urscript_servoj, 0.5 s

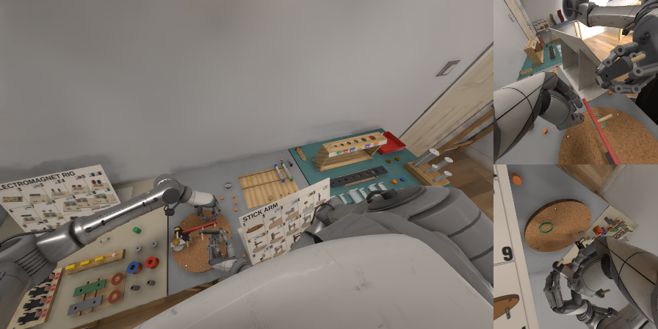R joints 17 28 -104 113 -56 -78 -28, 325 -4 197, 99 -9 -6, 3 77 -64, 14, tips 16 35 134, 26 66 135, 6 66 135, -11 47 60. L joints 46 36 -74 107 85 -55 -26, 413 8 162, -30 4 -95, 14 99 0, 10, tips 16 -37 134, 25 -64 135, 7 -64 135, -11 -65 131. Torso joints 940. Base. Head -24 52. Camera 123 -31 852, 56 -25 -79, -41 -91 0
servoj([0.2972, 0.4846, -1.8179, 1.9723, -0.9838, -1.3616, -0.4946]) # right
rq_move(220) # right
set_thumb([0.016, 0.035, 0.134]) # right
set_index([0.026, 0.066, 0.135]) # right
set_middle([0.006, 0.066, 0.135]) # right
set_ring([-0.011, 0.047, 0.060]) # right
servoj([0.8045, 0.6345, -1.2901, 1.8753, 1.4881, -0.9624, -0.4469]) # left
rq_move(229) # left
set_thumb([0.016, -0.037, 0.134]) # left
set_index([0.025, -0.064, 0.135]) # left
set_middle([0.007, -0.064, 0.135]) # left
set_ring([-0.011, -0.065, 0.131]) # left
set_torso([0.940])
set_base([0.000, 0.000, 0.0000])
set_head([-0.4202, 0.9077])

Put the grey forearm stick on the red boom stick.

servoj([0.3026, 0.4395, -1.8097, 1.7665, -0.9481, -1.3768, -0.5096]) # right
rq_move(255) # right
set_thumb([0.016, 0.060, 0.124]) # right
set_index([0.023, 0.053, 0.131]) # right
set_middle([0.006, 0.053, 0.130]) # right
set_ring([-0.011, 0.046, 0.061]) # right
set_thumb([0.017, -0.037, 0.134]) # left
